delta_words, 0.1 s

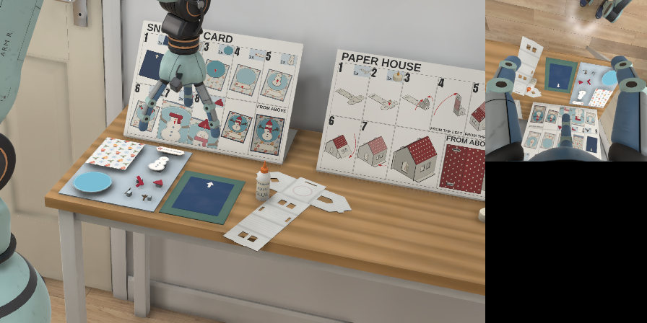R -81 748 1440, 0 100 0, -82 0 58, 142, tips 0 -82 147, 71 41 147, -71 41 147. Base. Camera 1014, 3 50 86, 100 -5 0

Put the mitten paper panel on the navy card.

R left 3 down 2 away 4t500502500i498499500m502499500 B500500500
